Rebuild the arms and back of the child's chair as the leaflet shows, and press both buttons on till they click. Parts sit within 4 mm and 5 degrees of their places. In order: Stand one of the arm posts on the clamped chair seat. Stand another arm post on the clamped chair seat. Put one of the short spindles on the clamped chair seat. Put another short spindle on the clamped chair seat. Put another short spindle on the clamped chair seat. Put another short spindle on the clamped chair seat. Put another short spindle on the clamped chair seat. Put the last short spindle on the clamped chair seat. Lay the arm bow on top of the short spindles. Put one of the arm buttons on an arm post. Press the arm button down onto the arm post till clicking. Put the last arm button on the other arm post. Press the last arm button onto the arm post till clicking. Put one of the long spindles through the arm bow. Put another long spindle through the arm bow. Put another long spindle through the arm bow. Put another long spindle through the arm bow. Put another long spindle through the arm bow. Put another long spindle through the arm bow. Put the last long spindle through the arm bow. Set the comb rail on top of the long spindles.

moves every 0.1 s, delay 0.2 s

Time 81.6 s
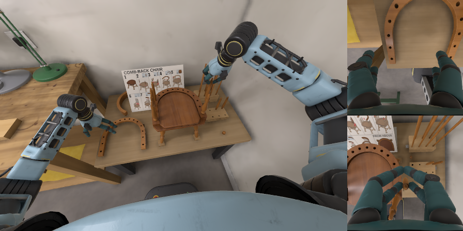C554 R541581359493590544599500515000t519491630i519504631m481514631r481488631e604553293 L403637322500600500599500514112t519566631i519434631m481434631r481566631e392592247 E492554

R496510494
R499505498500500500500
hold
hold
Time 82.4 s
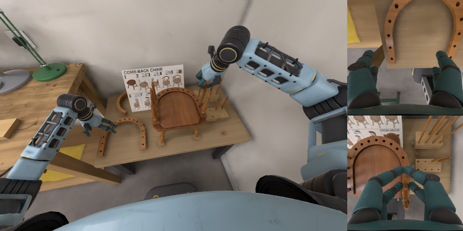C554 R536584355492590543599500517000t519491630i519504631m481514631r481488631e603554293 L403637322500600500599500514112t519566631i519434631m481434631r481566631e392592247 E492554

R501515498t500501499
R500516498
R500516498
R501511499
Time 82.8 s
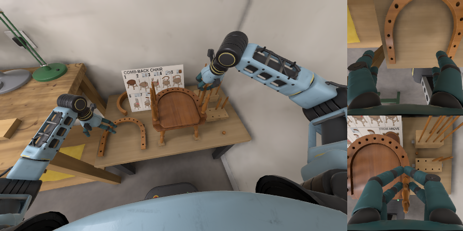C554 R536588355492590543599500517000t519491630i519504630m481514631r481488631e604556292 L403637322500600500599500514112t519566631i519434631m481434631r481566631e392592247 E492554

R501506499t500502500
hold
hold
Rt500502499
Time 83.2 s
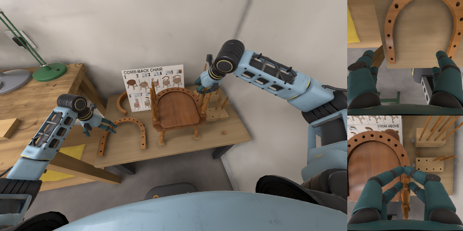C554 R536592355492590543599500517000t519491630i519504630m481514631r481488631e604557291 L403637322500600500599500514112t519566631i519434631m481434631r481566631e392592247 E492554

hold
Rt500500499i500498499m500495498r500504498
Rt500495500i500506500m500500499r500499499
R500499499t500488501i500515501m500504500r500494500
Rt500488501i500517501m500506500r500492500
Rr500493500
Rt500497500
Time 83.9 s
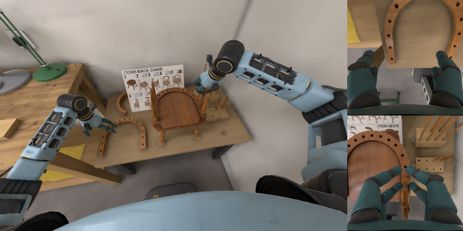C554 R536592355492590543599500517017t519481631i519515631m481517631r481484631e604557291 L403637322500600500599500514112t519566631i519434631m481434631r481566631e392592247 E492554

Ri500502500r500498500
Rt500501500
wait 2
R500494499t500501500i500499500
R500486499
R503474501
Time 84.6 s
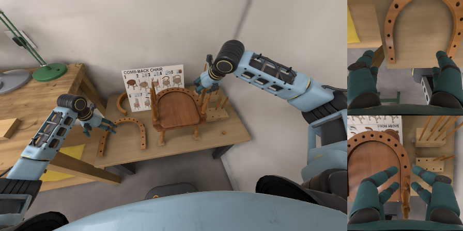C554 R536592355492590543599500517026t519479631i519521631m481520631r481480631e604557292 L403637322500600500599500514112t519566631i519434631m481434631r481566631e392592247 E492554

R509464506
R520470513500501500500
R532488523500502500500
R543509531500503500500e509500491
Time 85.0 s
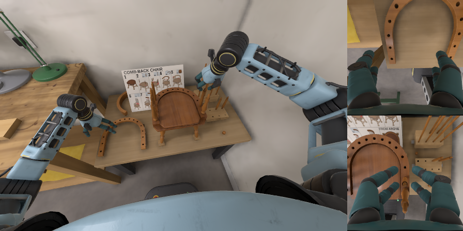C554 R538583356492590543599500517024t519480631i519520631m481520631r481480631e604554292 L403637322500600500599500514112t519566631i519434631m481434631r481566631e393592247 E492554

R548521535500504500500e510502490
R551526536
R550528536501504500500
R549530535
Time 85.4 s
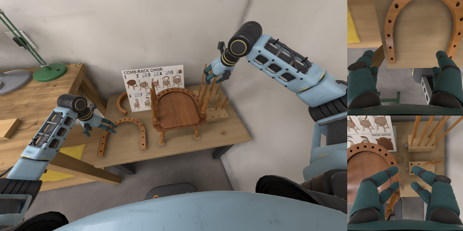C554 R551586366493590543599501514024t519480631i519520631m481520631r481480631e607555289 L403637322500600500599500514112t519566631i519434631m481434631r481566631e392592247 E492554

R547534534501503499500
R544540531501503499500
R540545528501503499500
R534552524501503499500
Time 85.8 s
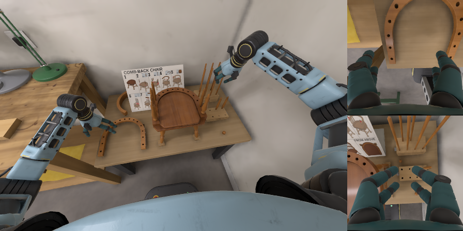C554 R566595378495590543599501511024t519480631i519520631m481520631r481480631e607557289 L403637322500600500599500514112t519566631i519434631m481434631r481566631e392592247 E492554

R528557519
R521560513e490517505
R514560508501501500500e490517504
R508553504
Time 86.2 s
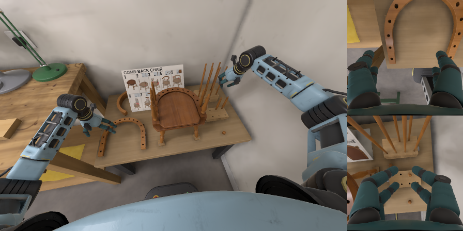C554 R577612386496590543600500508024t519480631i519520631m481520631r481480631e604563290 L403637322500600500599500514112t519566631i519434631m481434631r481566631e392592246 E492554

R504542501
R501528499
hold
hold
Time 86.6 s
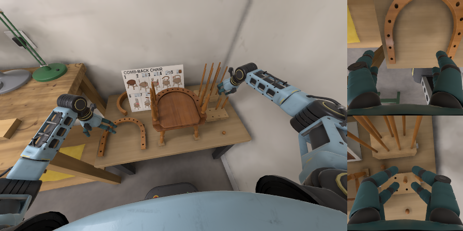C554 R580629388496590543600501507024t519480631i519520631m481520631r481480631e602567291 L403637322500600500599500514112t519566631i519434631m481434631r481566631e392592246 E492554

hold
hold
hold
R499508500
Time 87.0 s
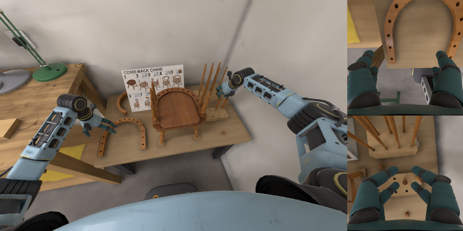C554 R580631388496590543600500507024t519480631i519520631m481520631r481480631e602568291 L403637322500600500599500514112t519566631i519434631m481434631r481566631e392592246 E492554

R499517500
R499524500501500499500
R500524499
R500517499
R500509499500500500500
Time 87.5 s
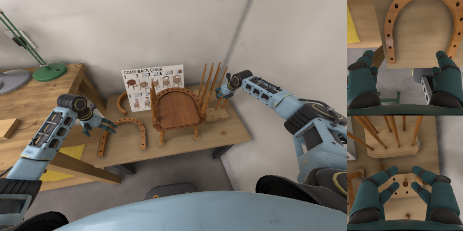C554 R580636388496590543600500507024t519480631i519520631m481520631r481480631e600570291 L403637322500600500599500514112t519566631i519434631m481434631r481566631e392592247 E492554

hold
Rt500505500i500495500m500496500r500505500
hold
Ri500495500m500496500r500505500
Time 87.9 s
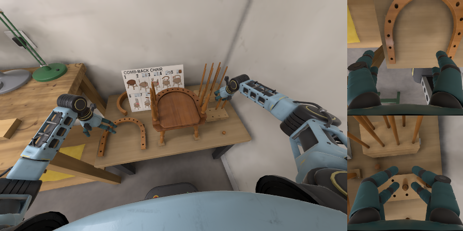C554 R580640388497590543600500507024t519480631i519520631m481520631r481480631e599571292 L403637322500600500599500514112t519566631i519434631m481434631r481566631e392592246 E492554

Rt500505500i500495500m500496500r500505500
Rt500505500i500495500m500496500r500505500
Ri500495500m500496500r500505500
Rt500505500i500495500m500495500r500505500
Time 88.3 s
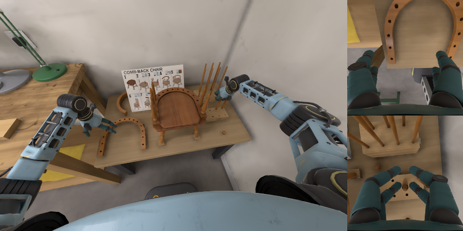C554 R580641388497590543600500507014t519485631i519515631m481516631r481485631e599571292 L403637322500600500599500514112t519566631i519434631m481434631r481566631e392592246 E492554

Rt500505500i500495500m500501500r500500499
Rt500505500i500495500m500501500r500500499
R500499499t500505500i500495500
R500498499t500502499i500496498m500493498r500507498
